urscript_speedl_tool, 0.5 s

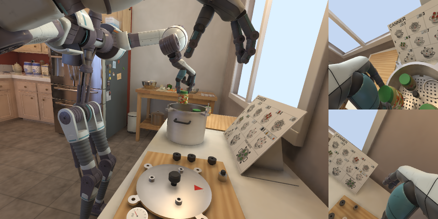R 133 -55 440, -1 100 0, 100 1 -9, 119, tips 21 -14 152, 34 129 154, 9 130 155. L 118 95 881, -5 99 11, -90 0 -44, 25, tips 21 -25 153, 23 -86 155, 9 -56 79. Base. Camera 1213, 2 24 97, 100 -8 0

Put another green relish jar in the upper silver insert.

speedl(in_tool([0.000, 0.000, 0.000, 0.00, 0.00, 0.00]), a=5) # right
rq_move(0) # right
set_thumb([0.000, 0.000, 0.000]) # right
set_index([0.000, 0.000, 0.000]) # right
set_middle([0.000, 0.000, 0.000]) # right
speedl(in_tool([0.006, -0.002, 0.086, -0.02, 0.01, 0.00]), a=5) # left
rq_move(233) # left
set_thumb([0.000, 0.000, 0.000]) # left
set_index([0.000, 0.000, 0.000]) # left
set_middle([0.000, 0.000, 0.000]) # left
set_base([0.000, 0.000, 0.000])
